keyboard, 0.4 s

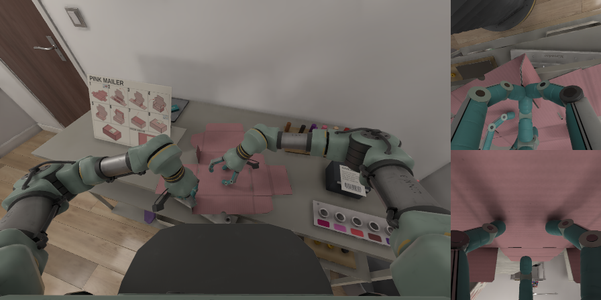R -20 588 394, -53 85 1, -43 -26 -86, 60, tips 0 -38 146, 33 18 146, -33 19 146. L -116 541 262, 15 99 2, -99 15 0, 0, tips 0 6 139, 5 -5 137, -5 -4 137. Base. Head 0 49. Camera 616, 0 75 66, 100 0 0

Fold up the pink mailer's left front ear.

R> z23 thumb 0 1 -1 L> r14 w26 k4 z3 thumb 0 5 4 index 9 -5 6 middle -8 -5 6
